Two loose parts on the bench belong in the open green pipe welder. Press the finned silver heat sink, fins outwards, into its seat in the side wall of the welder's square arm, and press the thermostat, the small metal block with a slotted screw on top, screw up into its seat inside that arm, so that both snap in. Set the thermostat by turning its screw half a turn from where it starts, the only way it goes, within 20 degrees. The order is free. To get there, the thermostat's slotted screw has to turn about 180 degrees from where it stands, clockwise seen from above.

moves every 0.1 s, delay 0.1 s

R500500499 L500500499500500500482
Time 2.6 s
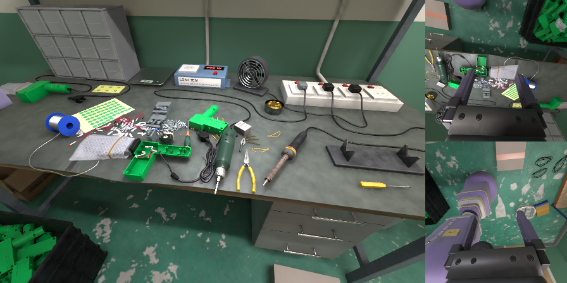C543 R562537266500600500599500486068e584501216 L429528295500600500401500514068e416496242

L502502502499506500500
L505506507498515501500
L509512514496526502500
L513517521495537502500
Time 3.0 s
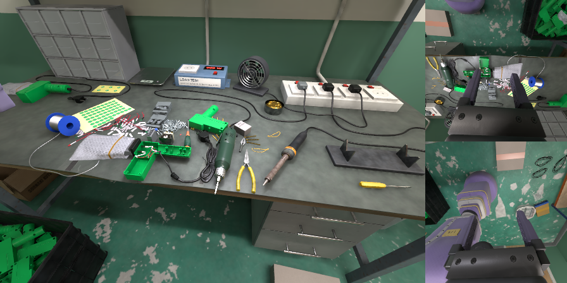C543 R562537266500600500599500486068e584501216 L430530298499600497405500530050e417496245

L515519525495543503500
L515520525495545504500
R500499498 L514520525496544505500
L514520526497544506500e515510530
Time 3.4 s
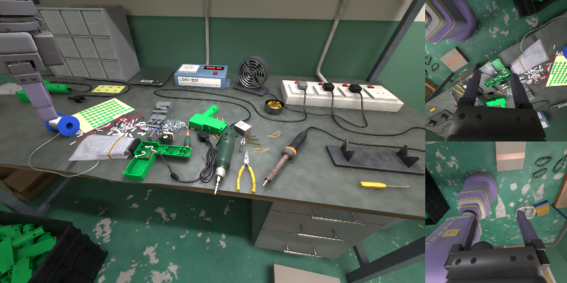C543 R562537266500600500599500486068e584501216 L436539309490599492442501582050e422498258

L514520527499545507500e513513528
L515520528500545507500e512514526
L515519528501545507500e510517524
L515519528502544506500e506520521
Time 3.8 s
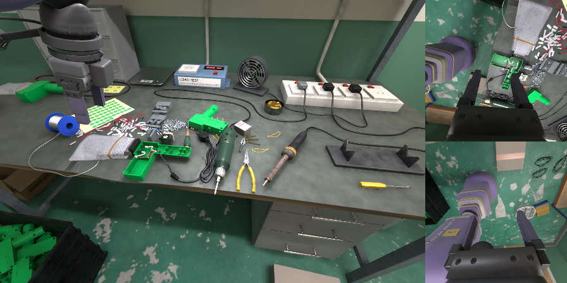C543 R562537266500600500599500486068e584501215 L443548321476597501506500600050e427503269

L515520529503544506500e505519518
L515519529504545506500e506515514
L516519529505545505500
L518519529507544504500
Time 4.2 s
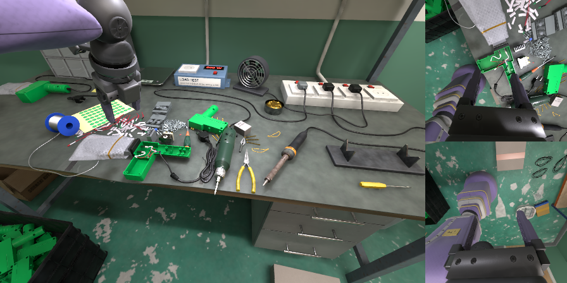C543 R562537266500600500599500486068e584501215 L450557334475594522567501574050e429510277

L518519528508545503500
L518520527508545502500
L518524526507542501500
L517529525507538500500
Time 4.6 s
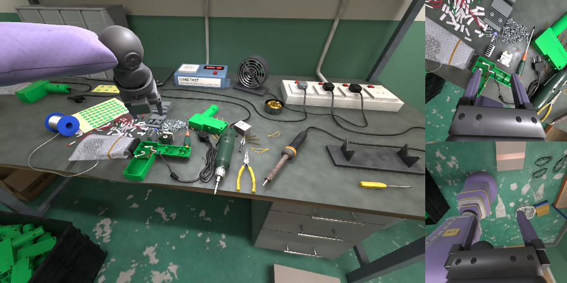C543 R562536266500600500599500486068e584501215 L458566347493590542599500516050e429516280

L513529518505526499500
L507525510503511499500
L502516504502503500500
hold
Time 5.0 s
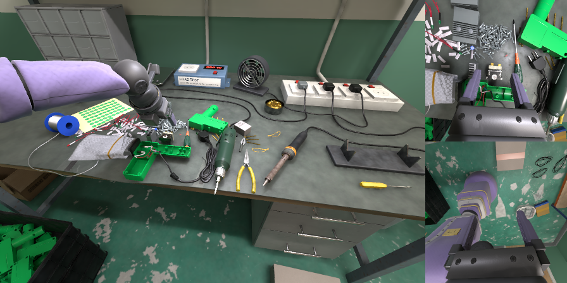C543 R562536266500600500599500486068e584501215 L463579354507588547599500485050e431524284

L500500498
hold
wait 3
L499498498
hold
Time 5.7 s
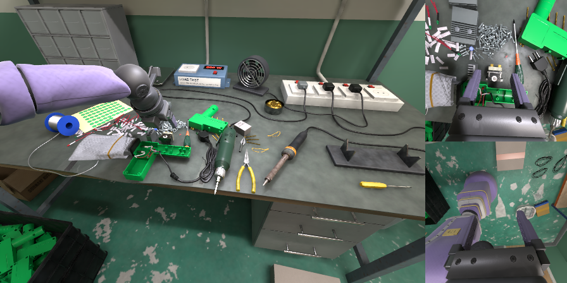C543 R562536266500600500599500486068e584501215 L463579354507588547599500485050e431525284

L500499498
hold
hold
L500506498
L500514497
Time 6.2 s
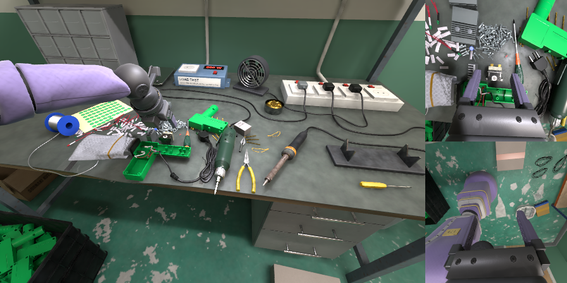C543 R562536266500600500599500486068e584501215 L463579354507588547599500485050e431525284

L499518497
L499518498
L500515498
L500510498
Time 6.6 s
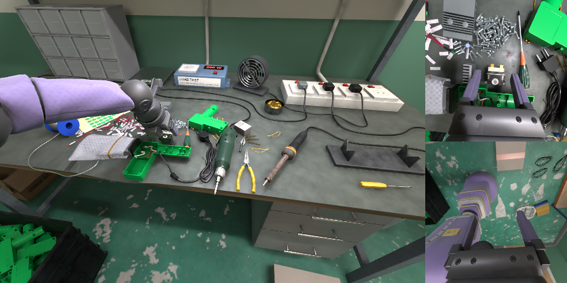C543 R562536266500600500599500486068e584501215 L463587354507588547599500485050e431528285

L500505498
hold
hold
L499499498500500500460
L499499498500500500460
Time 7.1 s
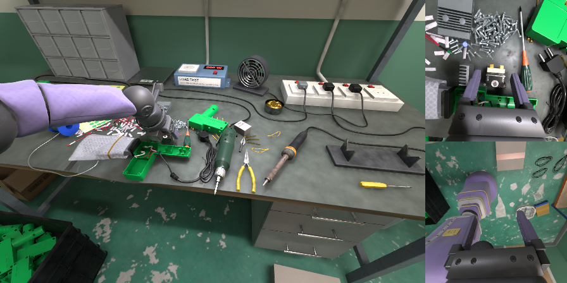C543 R562536266500600500599500486068e584501215 L463590354507588547599500485050e432529285

L500499499500500500460
L500499499500500500468
L500497498
L499489498
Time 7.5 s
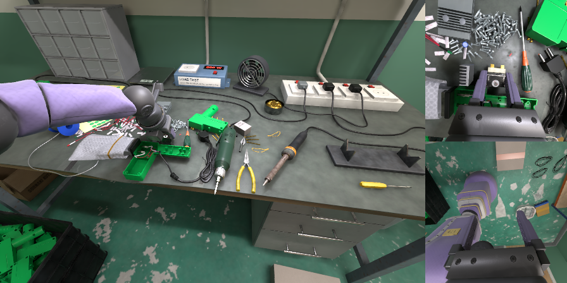C543 R562536266500600500599500486068e584501215 L463590354507588547599500484030e432529286

L498479496
L494472486
L489471475500500499500
L483482465
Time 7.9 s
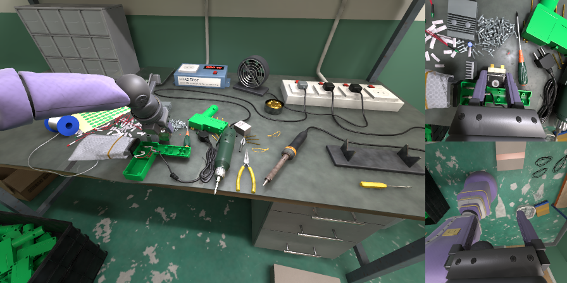C543 R562536266500600500599500486068e584501215 L461582352507588547599500485030e428525283

L479494458
L478500455
L479501457499500499500
L485504467
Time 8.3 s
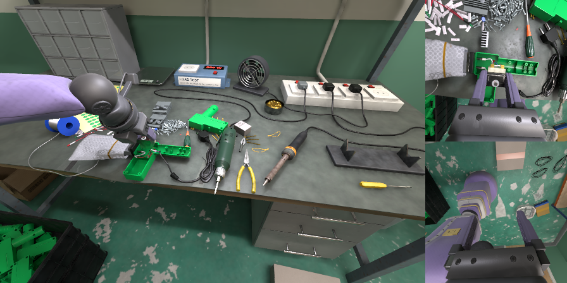C543 R562536266500600500599500486068e584501215 L453577335508587548599499484030e414522270

L491507479
L496505490
hold
hold
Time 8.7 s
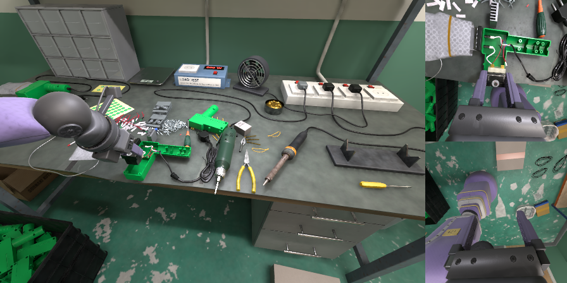C543 R562536266500600500599500486068e584501216 L449579326509588547599498484030e407526263

hold
L500504499
L499510499
L499513499
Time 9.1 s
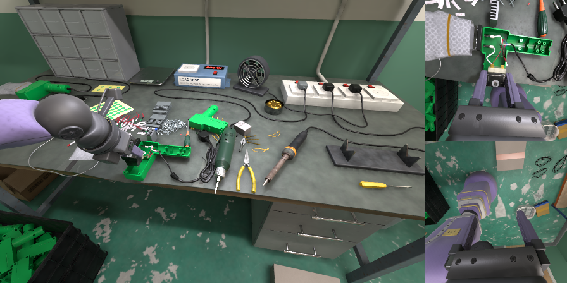C543 R562536266500600500599500486068e584501216 L449581326509588547599498484030e407526263

L500515498
L500513499
L500510499
L500508498
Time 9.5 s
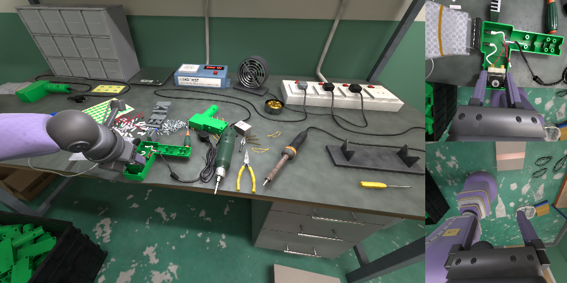C543 R562536266500600500599500486068e584501216 L449587326509588547599498484030e407528264

L500508498
L500507499
L500508499
L500509499499500500500
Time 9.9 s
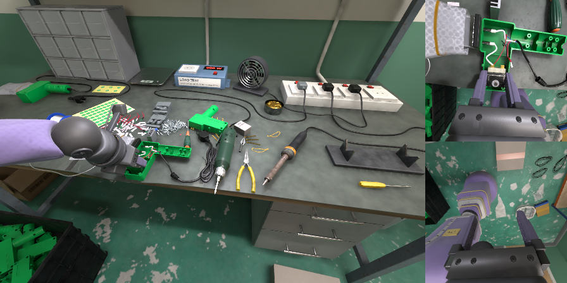C543 R562537266500600500599500486068e584501216 L449589326509587548599499484030e408528266

L499507499
L499504499
L499500499e500503501
L499497499
